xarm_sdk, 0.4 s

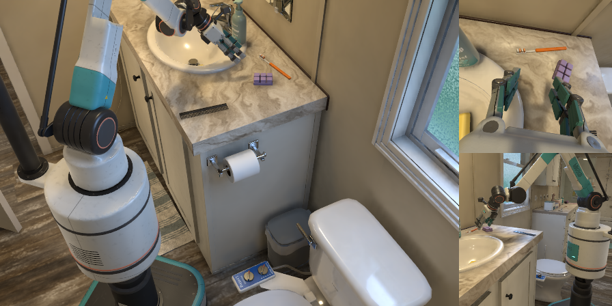R 703 -188 585, 24 -61 -76, -86 -49 12, 68. Camera -706 -687 1604, 65 25 -72, 33 -94 -3
arm.set_servo_cartesian([703.0, -188.2, 584.9, 170.9, -40.0, -54.7])
arm.set_gripper_position(483)

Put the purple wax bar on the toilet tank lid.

arm.set_servo_cartesian([669.6, -272.1, 589.7, 177.4, -44.0, -68.5])
